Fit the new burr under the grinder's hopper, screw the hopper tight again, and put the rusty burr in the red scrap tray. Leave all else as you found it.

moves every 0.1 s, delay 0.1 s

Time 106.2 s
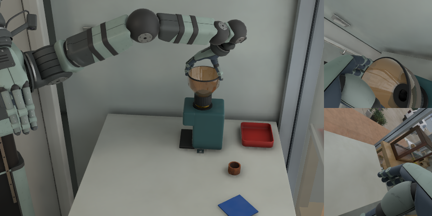C532 R438603412500600500554500416081t513490603i518589604m503590605r489590602e368580461 L534668569500600500584500446081t513519599i518404600m503405603r490408601e485608529

L500500500500544500500
L500500500500551500500
L499500500499554500500
L499500500499555500500
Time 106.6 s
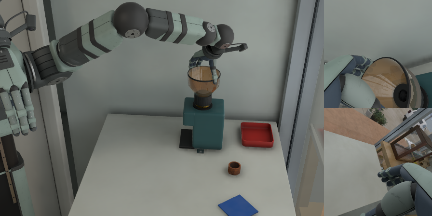C532 R438603411500600501554500416081t513490603i518589604m503590605r489590602e369580461 L534668568499600500526500403081t513519599i518405600m503406604r489409601e475597514

L499500500500555500500t494490503i500505502e479484478
L499500500500555499500
L498500500499555500500
L498500500499555500500
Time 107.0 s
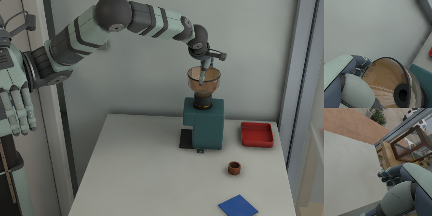C532 R438603411500600500554500416081t513490603i518589604m503590605r489590602e368580461 L534668567500600500449500414081t513519599i518405600m503406604r489409601e467590510

L497501500499555500500
L497501501499555500500e500488539
L497502501499555501500t500492503i500504502m501508502r501505502
L497502501500555501500t498497501i500501501m500503501r500502501
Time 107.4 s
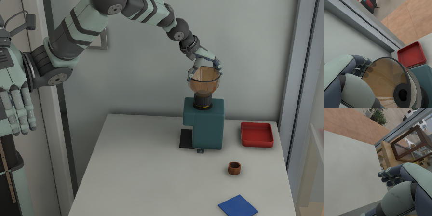C532 R438603412500600500554500416081t513490603i518589604m503590605r489590602e369580461 L534668567500600500403500477081t513519599i518404600m503406604r490408601e466584524

L498502501500555501500t499500500i499500500m500499500r499500500e513509555
L498502501499553501500t498501499i500500499r500499499e520521548
L498503501500549501500t498501499i500500499m500499499r500499499e520527544
L497502501500540501500i500499499m500499499r500498499
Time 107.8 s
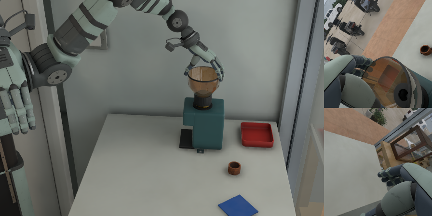C532 R437603412500600500554500416081t513490603i518589604m503590605r489590602e369580461 L533668567501600500409501542081t515521598i518403600m503404603r489408601e470588540

L497501501500528501500t499503498i500496498m500497498r500497498
L499499501500505501500t497506496i499492495m500492494r500492495
L500497501500482500500t496508492i499490492m500490492r500490494
L500496500500462500500t494507491i499492494m500491492r500488492
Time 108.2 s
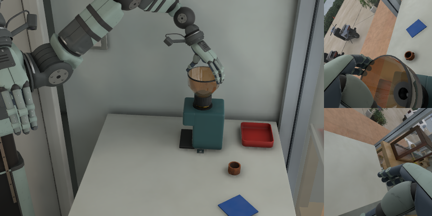C532 R438603412500600500554500416081t513490603i518589604m503590605r489590602e369581461 L533668567500600500422500563081t514526595i518398596m503400600r489403598e473593550

L499497500500449499500t499503496i500497497
L499498500500444499500t501499501r500495496
L499499501500444500500
L500499503500443500500
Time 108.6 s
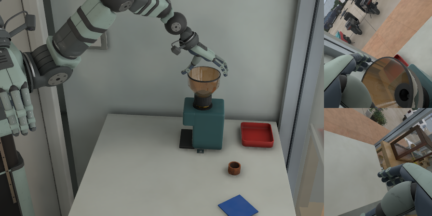C532 R437603411500600500554500416081t513490603i518589604m503590605r489590602e369580461 L534668567500600500401500485081t512529591i518393592m503392593r489392591e468587523

L500499503500442500500t501499501
L500499503500441499500t501500500
L500498503501441499500
L499498503501441499500
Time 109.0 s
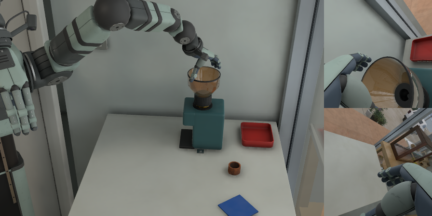C532 R438603412500600500554500416081t513490603i518589604m503590605r489590602e369581461 L534668568499600500437499422081t512529592i518393592m503392593r489392590e467591509

L498498502500441499500
L497499502500441499500
L497500502500442500500
L497500502500442500500
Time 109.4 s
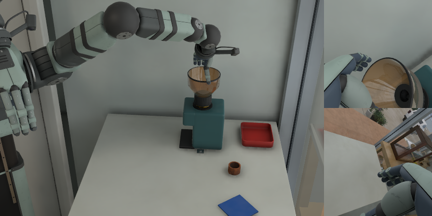C532 R438603412500600500554500416081t513490603i518589604m503590605r489590602e369580461 L534668569500600500528500404081t513529591i518393592m503392593r489392590e475599513

L496500501500442500500t500499501m500501501r500502501
L495500500500450500500t500495504i500503503m500505504r500505504
L495500500499461500500t500492506i500507505m500508506r500508506
L496500499499478500500t500489507i500510507m500510507r500510507
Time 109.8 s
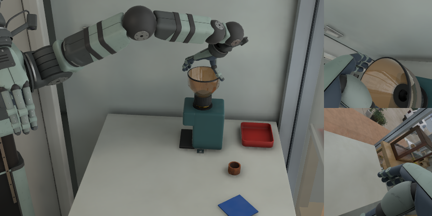C532 R438603412500600500554500416081t513490603i518589604m503590605r489590602e369580461 L534668569500600500585500447081t513525594i518396594m503396596r489396594e484607529

L497499499500492500500t500491506i500511508m500511508r500511507
L497499500t501502500i500510507m500512507r500512506
Lt500504497i500506504m500505502r500504502
Lt500499500i499502500m500499498
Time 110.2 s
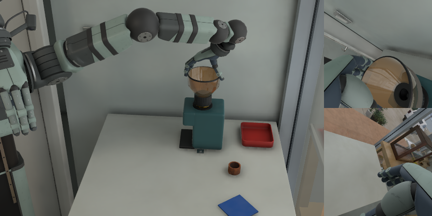C532 R438603411500600500554500416081t513490603i518589604m503590605r489590602e369580461 L533668569500600500589500453081t513524596i518403601m503406604r489409601e485608530

L500501501499507500500t500495502i499502500m500499498
L501501500499515500500t500489505i500506502m500503501r500501501
L500500500500529500500i501508503m500505502r500504502
L499499500500541500500t500492503i501510504m500506502
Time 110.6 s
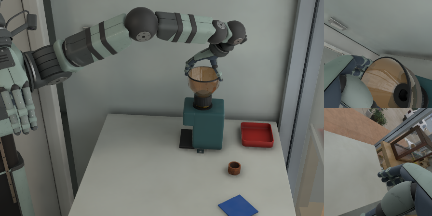C532 R438603412500600500554500416081t513490603i518589604m503590605r489590602e369580461 L534668569500600500581500441081t512520598i517403600m503405602r489407600e484607529

L499499500500549500500t500493503i501512505m500507502r501502501
L499499500500553500500t499493503i501513505r501503501e479485459
L500499500500554500500t497492503
L500500500500554500500t497490503i500513504m500506501r500503501
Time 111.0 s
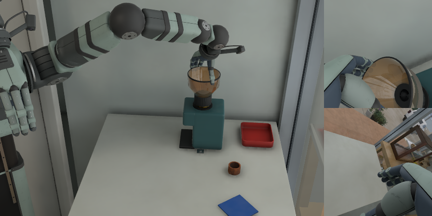C532 R438603412500600500554500416081t513490603i518589604m503590605r489590602e369580461 L534668568499600500512500401081t514520598i518405601m503407603r490409601e474598510

L500500499500555500500t496488504i500514504
L499500499500555500500
L499500500499555500500t497487504i501515504m500507501r500503501
L498500500499555500500e498485522
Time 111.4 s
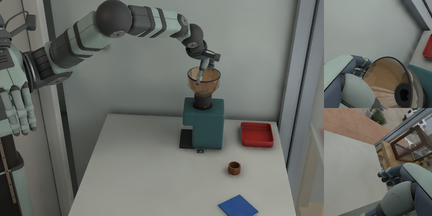C532 R438603412500600500554500416081t513490603i518589604m503590605r489590602e369580461 L534669568499600500437500422081t513520599i518405601m503407603r489409601e468593507

L498501500500554500500
L498501500500554500500
L498501500500555500500
L498502501500555500500t501490504i500512504m500506501
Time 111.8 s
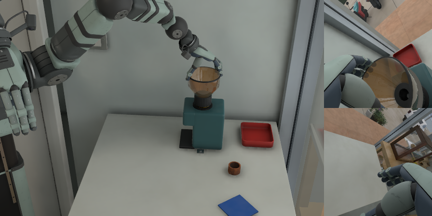C532 R438603412500600500554500416081t513490603i518589604m503590605r489590602e369580461 L534668567500600500401500490081t513519599i518406601m504407603r489409601e469587525

L498502501500554501500t498496502i500505502m500502501r500501500
L498502500500552501500t499500500i500499500m500499500r500499500
L497502500499543500500t499500500
L497502501499532500500t499500499i500499499m500499499r500498499
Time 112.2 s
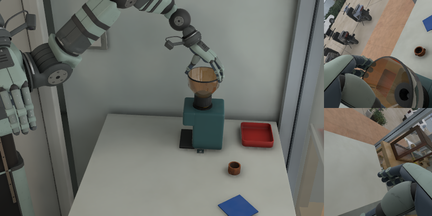C532 R438603412500600500554500416081t513490603i518589604m503590605r489590602e369580461 L533668567501600500418501558081t514521598i518403600m504405603r489408601e472591548

L498501501500509501500t497500499m500499498
L499499500501485501500t498502498i500499498m500497497r500497498
L500498500501463500500t499505496i500494495m500492494r500492495
L500497500500449499500t500508492i500489492m499488491r500489493e494486445
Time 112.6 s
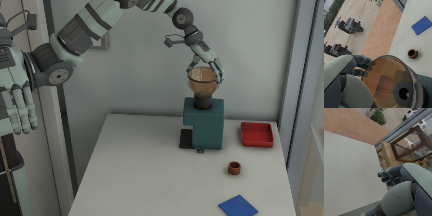C532 R438603412500600500554500416081t513490603i518589604m503590605r489590602e369580460 L534668567500600500411500546081t511524596i518402598m504402600r489405599e471589543

L499498500500443499500t500508492i500491494r501491494
L500499501500441500500t500504495m500494496r501492494
L500499502500442500500t501500500r500495496
L501499503500442500500t501498502i499500500
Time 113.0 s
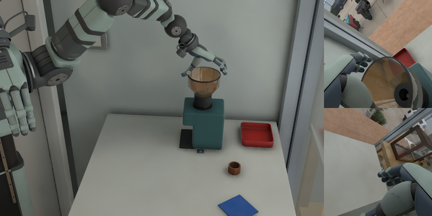C532 R438603411500600500554500416081t513490603i518589604m503590605r489590602e369580461 L534668567500600500403500475081t512531589i518393592m503392593r490395593e469587523

L500498503500442499500
L499498503501441499500e506521471
L498498503501441499500
L499499502500442499500t500500501
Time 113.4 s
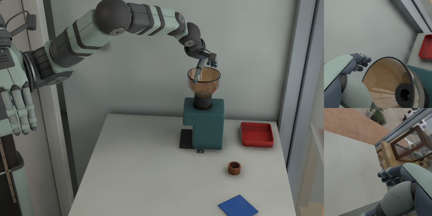C532 R438603412500600500554500416081t513490603i518589604m503590605r489590602e369580461 L534668568499600500465500406081t513529591i517393592m504392593r489392591e469595505

L498500502500442499500
L497500502500441500500
L496499502500442500500
L496499501500443500500t500499500i500501501m500502501r500502501
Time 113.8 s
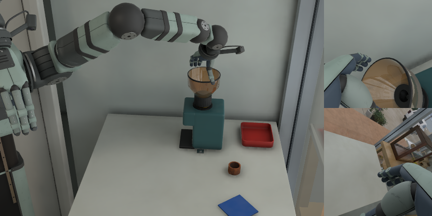C532 R438603412500600500554500416081t513490603i518589604m503590605r489590602e369580461 L534668569500600500538500407081t513529592i517393592m504392593r489392591e476599513

L496500500499451500500t500496503i500505504m500505504r500505504
L496501499499461500500t500492506i500508506m500508506r500509506
L496500499500478500500t500489507i500510507m500511507r500511507
L496499500500492500500t500491505i500511507m500512507r500511507
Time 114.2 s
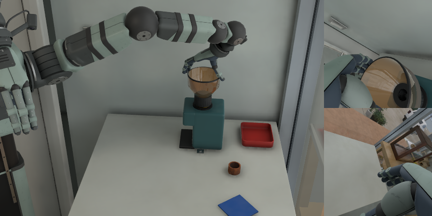C532 R438603412500600500554500416081t513490603i518589604m503590605r489590602e368580461 L534669569500600500587500451081t512524596i517400598m504399599r489400596e485608530

Lt501501500i500511507m500512507r500511506
Lt501502498i500504502m499499499r500503502
Lt500497501i500502500m499498498
L500501500500507500500t500493503
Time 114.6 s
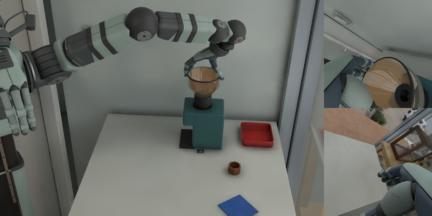C532 R437603412500600500554500416081t513490603i518589604m503590605r489590602e368580461 L533668569500600500588500452081t513525595i518405601m503403601r489408601e485608530

L500501500500515500500t500487506i500504501m500505502r500502501
L499500500500528500500t499489505r500504502
L499499500500540500500i500507503
L499499500500548500500i500508503r501502501
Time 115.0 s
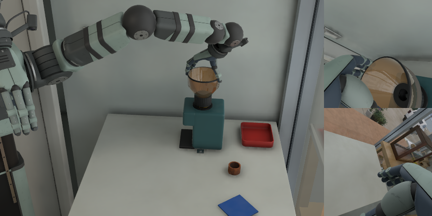C532 R438603412500600500554500416081t513490603i518589604m503590605r489590602e369580461 L534669569500600500570500429081t513519598i517404600m503404602r489408601e482605525

L499500501500552500500t498492503i500509504m500505501r501503501e480488459
L499500501500554500500t497491503
L499500501500554500500t496489504i500509504r501504501
L499500501500554500500t496488504i500510504m500506502
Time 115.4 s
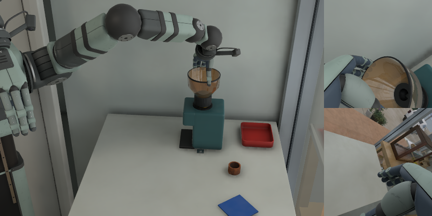C532 R438603411500600501554500416081t513490603i518589604m503590605r489590602e369580461 L534669568500600500502500400081t514519599i517404600m503404602r489408601e474598509

L499500501500554500500
L499500500500554500500t497485505i500511504
L499501500500554500500
L498501501500554500500e503486533
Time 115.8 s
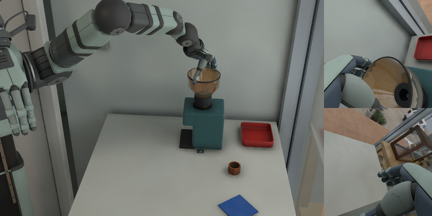C532 R438603412500600500554500416081t513490603i518589604m503590605r489590602e369580461 L534669567500600500424500435081t513520599i517405601m503405603r489409601e468591509

L498501501500554500500
L498502501500554501500t496484505
L498502501500554501500t497486505i500509503m500505501r500503501
L498502501500554500500t498495502i500503501m500502500r500501500
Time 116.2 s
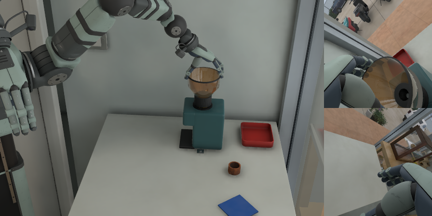C532 R438603412500600500554500416081t513490603i518589604m503590605r489590602e369580461 L534668567500600500400500508081t513520599i518405601m503405603r489409602e470587530

L498503501500552500500t501500500i500499500m500499500r500499500
L498503501500543501500t500500499
L498502501500531501500t499501499i500499499m500499499r500499499
L499501500500508501500m500499499r500499499
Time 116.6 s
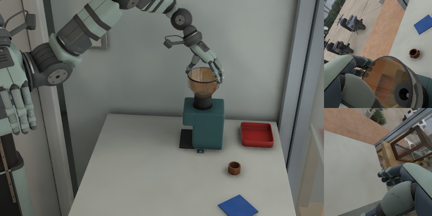C532 R438603412500600500554500416081t513490603i518589604m503590605r489590602e369580460 L533669567501600500423500564081t515521598i518402600m503403602r489408601e473593549

L499499500500485500500t497503498i500499498m500497497r500497498
L499498500500464500500t499506495i500494495m500493495r500492495
L500498500500450500500t499508492i500490492m500491493r500488492
L500498500500444500500t499507492m500492494e494494437
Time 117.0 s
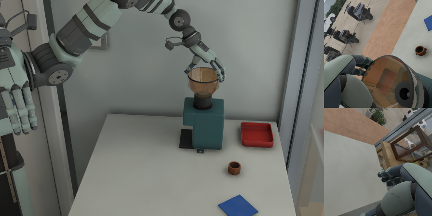C532 R438603412500600500554500416081t513490603i518589604m503590605r489590602e369580460 L534669567500600500403500526081t512527593i518397595m503397597r489401597e471588536

L500498501500443499500t500502497i500495497m500495496r500492494
L500499502500443499500t501499501r500495496
L500499503500443500500
L499499503500442500500i500501500
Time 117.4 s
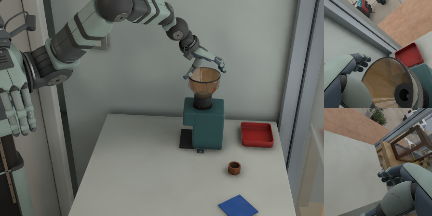C532 R438603411500600500554500416081t513490603i518589604m503590605r489590602e369580461 L534669567499600500416499446081t512529591i518392592m503393594r489393590e468590512

L499498503500442499500
L499498502501442499500
L499498502501443499500
L498499502500443499500
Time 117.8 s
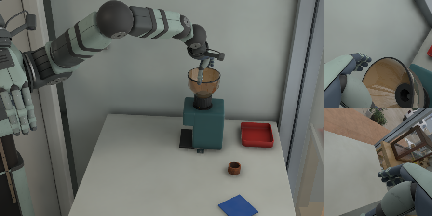C532 R438603412500600500554500416081t513490603i518589604m503590605r489590602e369580461 L534669568500600500474500403081t513529591i518393592m503392593r489392590e469595505

L497500502500443500500
L496500502500443500500
L496500501500444500500t500499501m500501501r500501501
L495500500499451500500t500495504i500504503m500505504r500504504
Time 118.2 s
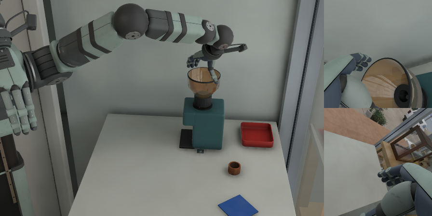C532 R438603412500600500554500416081t513490603i518589604m503590605r489590602e369580461 L534669569500600501554500416081t513529591i518393592m503392593r489392590e478601516

L495501500499462500500t500492506i500507506m500508506r500508506
L496500500500478500500t500489508i500510508m500511508r500510507
L497499500500492500500t500493505i500511507m500512507r500512507
Lt501503498i500512507m500512506r500512507
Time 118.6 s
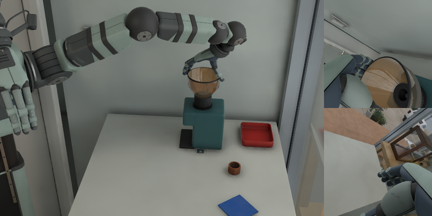C532 R438603412500600500554500416081t513490603i518589604m503590605r489590602e369580461 L534669569500600500586500449081t511523597i518402599m504402601r489402598e484608530

Lt501504497i500504502m500501500r500507504
Lt500497501i499503501m500501499
L500501500500507500500t501489505i499507501m500503499
L500501500500515500500t501484508i499510503m500505501
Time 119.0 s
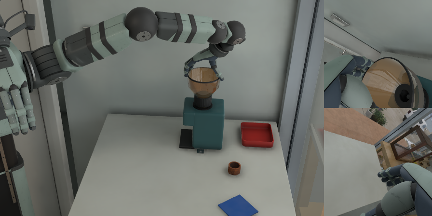C532 R438603412500600500554500416081t513490603i518589604m503590605r489590602e369580461 L533669569500600500584500446081t512524595i517406601m503405602r489409602e484607529

L499500499500528500500t501486506i500510503
L500499500500539500500t500486506i501512504m500508502r500503501
L500500500500548500500t499487505i501514505m500509503r501504501
L500500500500552500500t497489504e481489458
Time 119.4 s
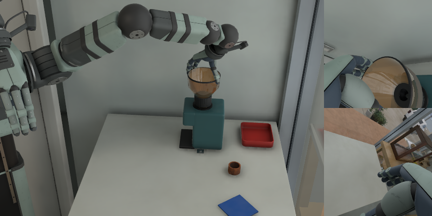C532 R438603411500600500554500416081t513490603i518589604m503590605r489590602e369580461 L534669569500600500547500412081t514520598i517406601m503405602r489409602e478600517

L500500500501554500500
L500500500500553500500r500505502
L500500500500553500500
L499500500500554500500t496489503m500508501
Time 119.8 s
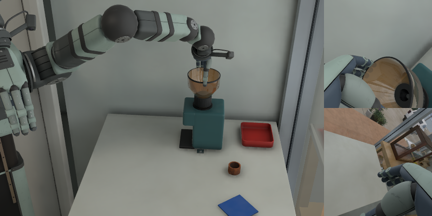C532 R438603411500600500554500416081t513490603i518589604m503590605r489590602e369580461 L534669568500600500471500404081t514521598i518406602m503406603r489410602e471597505

L499500499500554500500
L499501499500553500500
L498501500500553500500t495491503i500515504r501504501
L498501500500554501500e506489546
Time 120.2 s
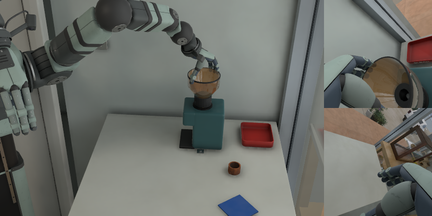C532 R438603412500600500554500416081t513490603i518589604m503590605r489590602e369580461 L534669567500600500412500452081t514520598i518406601m503405603r489410602e469590513

L498502500500554501500
L497502500500554500500t496492504i500512504m500507502r500503501
L497502500500553500500t497497502i500504502m500502501r500501500
L497502501500550501500t501499500i500499500m500499500r500499500
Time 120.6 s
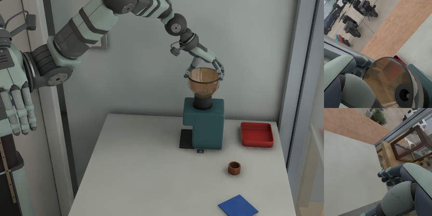C532 R438603412500600500554500416081t513490603i518589604m503590605r489590602e369580461 L534669567501600500404501528081t512523597i518407602m504406603r489410603e472589536

L497503501500542501500t501498500i500499499m500499499
L497503501500531500500t501499500i500499499m500499499r500499499
L498501501500509500500t499500500m500499499r500499499
L499499501500485501500t499502498i500498499m500497498r500497498
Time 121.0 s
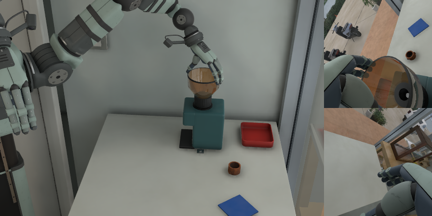C532 R438603412500600500554500416081t513490603i518589604m503590605r489590602e369580461 L533669567501600500424501565081t515523597i518403600m504404602r489409602e474593549

L500498500500464500500t501506495i500494495m500492494r500491495
L500498500500451500500t500508492i500489491m500490492r500489493
L500498500500444500500t497507491i500490492m500491493r500487491e494493437
L500498501501443500500t498502497i500494496r500491493
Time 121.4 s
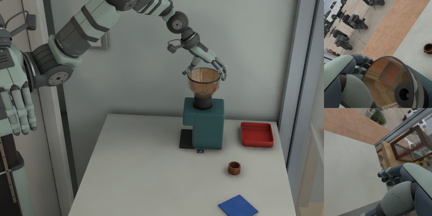C532 R438603412500600500554500416081t513490603i518589604m503590605r489590602e369580460 L534669567499600500400499505081t513530590i518394593m504394595r489398595e470588529

L500499502501444499500t499499501r500494495
L500499503500444499500t501498503
L499499503500443499500
L499498503500443499500i500501500e504520471
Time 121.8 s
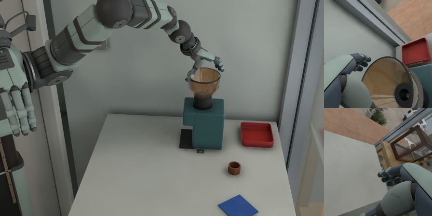C532 R438603412500600500554500416081t513490603i518589604m503590605r489590602e369580461 L534669568499600500428499431081t512529591i518392592m504392593r489392590e468593508

L499498502500443499500
L499499502500443499500
L498499502500443500500
L497500503500443500500
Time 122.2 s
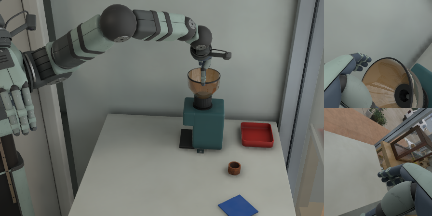C532 R438603412500600500554500416081t513490603i518589604m503590605r489590602e369580461 L534669568500600500492500400081t513529592i518393592m504392593r489392590e471597505

L496500502500444500500
L496500501500445500500t500499501m500501501r500501501
L496500500500452500500t500495504i500503503m500505504r500505504
L496500500500462500500t500492506i500506505m500508506r500508506
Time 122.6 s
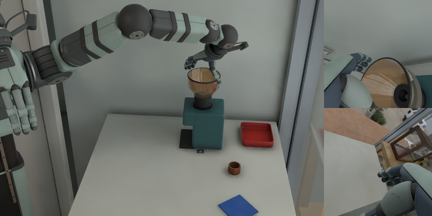C532 R438603412500600500554500416081t513490603i518589604m503590605r489590602e369580461 L534669569500600500572500430081t512528593i518394592m504393594r489393591e482604524

L496500499500478500500t500489507i500510507m500511507r500510507
Li500511508m500511508r500511507
Lt501502499i500511507m500512506r500512507
Lt501506495i500509505m500503501r500510505
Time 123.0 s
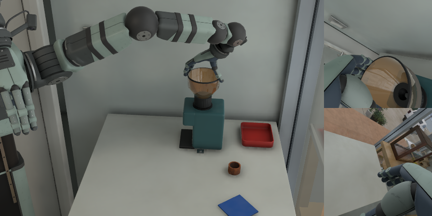C532 R438603411500600500554500416081t513490603i518589604m503590605r489590602e369580460 L534669568500600501584500446081t512522597i518402600m504403602r489406600e484607529

L498500501499501500500t500499500i499502500m499500499r500502501
L500501501499507500500t500490505i499505501m499502499
L501501500500516500500t500484508i499507501m500504500
L500500500500531500500
